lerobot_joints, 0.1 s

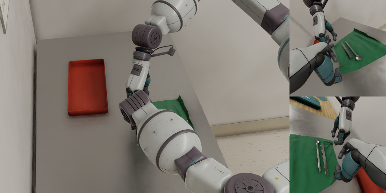R joints -17 119 47 112 115 -42 -18, 696 -250 49, -3 0 -100, 59 81 -2, 14, tips 24 34 134, 26 82 135, 9 54 92. L joints 126 28 -90 95 108 -55 -27, 719 -109 35, 0 -3 -100, -1 100 -3, 13, tips 24 -35 133, 26 -82 135, 8 -54 93. Torso joints 309. Base. Camera 873 1093 1135, -11 -78 -61, -99 15 -1
{"right_j1.pos": -17.3, "right_j2.pos": 118.8, "right_j3.pos": 47.2, "right_j4.pos": 111.8, "right_j5.pos": 114.9, "right_j6.pos": -41.6, "right_j7.pos": -17.7, "right_grip.pos": 12, "right_thumb_x.pos": 23.8, "right_thumb_y.pos": 33.9, "right_thumb_z.pos": 133.5, "right_index_x.pos": 25.8, "right_index_y.pos": 82.2, "right_index_z.pos": 134.8, "right_middle_x.pos": 8.9, "right_middle_y.pos": 54.1, "right_middle_z.pos": 92.4, "left_j1.pos": 126.3, "left_j2.pos": 28.2, "left_j3.pos": -89.7, "left_j4.pos": 95.1, "left_j5.pos": 108.1, "left_j6.pos": -55.3, "left_j7.pos": -27.5, "left_grip.pos": 11, "left_thumb_x.pos": 23.9, "left_thumb_y.pos": -34.7, "left_thumb_z.pos": 133.1, "left_index_x.pos": 26.0, "left_index_y.pos": -82.2, "left_index_z.pos": 135.3, "left_middle_x.pos": 8.3, "left_middle_y.pos": -54.0, "left_middle_z.pos": 92.9, "t1.pos": 308.8, "forward.pos": 0.0, "left.pos": 0.0, "turn_left.pos": 0.0}

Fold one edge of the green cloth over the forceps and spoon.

{"right_j1.pos": -24.8, "right_j2.pos": 118.7, "right_j3.pos": 54.4, "right_j4.pos": 104.6, "right_j5.pos": 127.5, "right_j6.pos": -49.4, "right_j7.pos": -43.3, "right_grip.pos": 12, "right_thumb_x.pos": 23.9, "right_thumb_y.pos": 34.2, "right_thumb_z.pos": 133.4, "right_index_x.pos": 25.7, "right_index_y.pos": 82.2, "right_index_z.pos": 134.7, "right_middle_x.pos": 8.9, "right_middle_y.pos": 54.3, "right_middle_z.pos": 92.0, "left_j1.pos": 126.3, "left_j2.pos": 28.3, "left_j3.pos": -89.7, "left_j4.pos": 95.1, "left_j5.pos": 108.1, "left_j6.pos": -55.2, "left_j7.pos": -27.4, "left_grip.pos": 11, "left_thumb_x.pos": 24.0, "left_thumb_y.pos": -35.0, "left_thumb_z.pos": 133.2, "left_index_x.pos": 26.0, "left_index_y.pos": -81.7, "left_index_z.pos": 135.3, "left_middle_x.pos": 8.0, "left_middle_y.pos": -54.0, "left_middle_z.pos": 93.4, "t1.pos": 308.8, "forward.pos": -0.1, "left.pos": 0.1, "turn_left.pos": 0.0}
